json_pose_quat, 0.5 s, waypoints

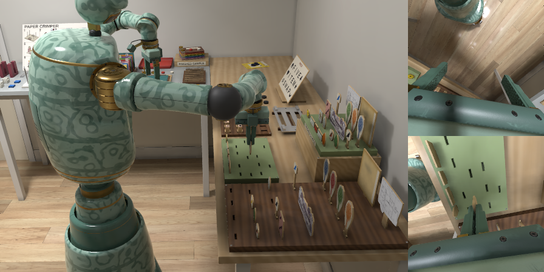R 504 -264 104, -1 -1 -100, 91 -42 0, 3. L 320 222 220, 0 0 -100, 0 100 0, 110. Base. Camera -122 -1271 748, 36 81 -47, 91 -42 -2
{"right": {"position": [0.504, -0.264, 0.104], "rotation": [0.002, 0.843, 0.538, -0.004], "gripper": 0.003}, "left": {"position": [0.320, 0.222, 0.220], "rotation": [0.001, 0.000, -1.000, 0.000], "gripper": 0.110}, "base": [0.000, 0.000, 0.000]}

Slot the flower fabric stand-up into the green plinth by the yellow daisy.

{"right": {"position": [0.526, -0.143, 0.079], "rotation": [0.000, 0.843, 0.537, -0.002], "gripper": 0.000}, "left": {"position": [0.319, 0.222, 0.220], "rotation": [0.000, 0.000, -1.000, 0.000]}}
